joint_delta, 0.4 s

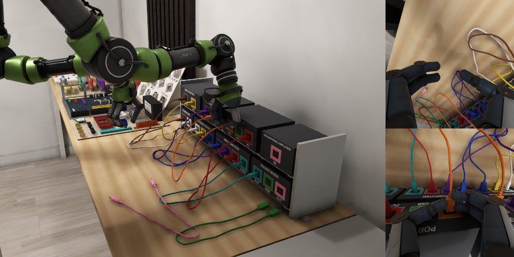R joints -15 28 66 -31 -96 -86, 620 -110 922, -1 16 -99, -15 98 16, 6, tips 0 -12 126, 12 10 129, -12 13 131. L joints -31 -16 115 -34 -77 -118, 380 110 897, 2 -3 -100, 87 49 1, 32, tips 0 25 130, 12 -24 131, -12 -24 131. Torso joints 736. Base. Camera 114 -978 1305, 39 85 -36, 91 -42 0

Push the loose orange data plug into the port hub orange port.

R497488519499493500515t500491504i500510501m500507500 L500499501500500500501t500500500i500500500m500500500 B501500500
